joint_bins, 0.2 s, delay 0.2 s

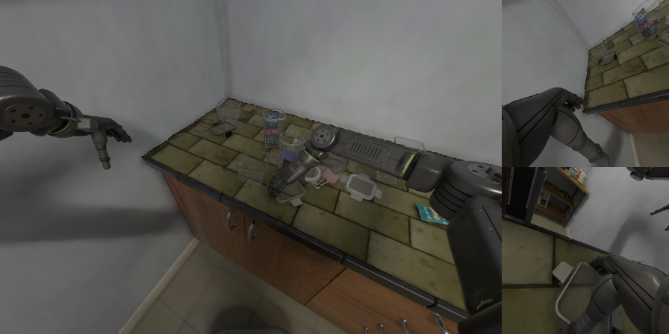R joints 81 40 -93 81 122 -70 -80, 505 -125 4, -1 1 -100, -38 92 2, 81, tips 13 -20 98, 18 100 98, 3 100 99, -11 99 97, -24 92 82. L joints 131 77 -117 119 79 -70 43, 485 327 194, 0 0 -100, -100 0 0, 81, tips 13 10 103, 18 -89 104, 3 -90 105, -11 -90 102, -24 -88 86. Torso joints 725. Base. Head 0 45. Camera 134 1 488, 71 0 -71, 0 -100 0

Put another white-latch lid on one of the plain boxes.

133 130 130 132 129 124 133 255 128 128 128 128 128 128 128 128 128 128 128 128 128 128 128 128 128 128 128 128 128 128 255 128 128 128 128 128 128 128 128 128 128 128 128 128 128 128 128 128 128 128 128 128
